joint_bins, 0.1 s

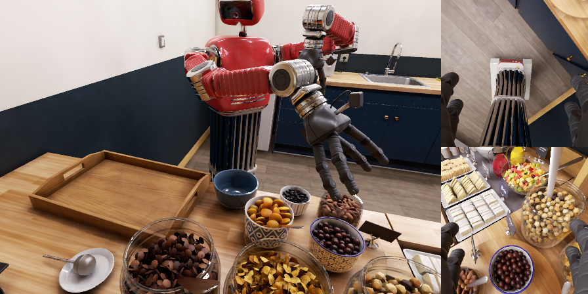R joints 89 24 -62 40 -113 54 -90, 859 -288 1167, 75 16 -64, 21 -98 0, 126, tips 18 -74 147, 18 74 147, -18 74 147, -18 -74 147. L joints 109 9 -83 83 -75 102 -14, 472 -32 1199, 0 0 -100, 0 -100 0, 126, tips 18 74 147, 18 -74 147, -18 -74 147, -18 74 147. Torso joints 489. Camera 1064 -721 1424, -76 45 -46, 50 87 3

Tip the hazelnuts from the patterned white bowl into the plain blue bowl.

129 129 125 130 130 128 130 255 128 128 128 128 128 128 128 128 128 128 128 128 129 129 129 129 128 129 129 255 128 128 128 128 128 128 128 128 128 128 128 128 121
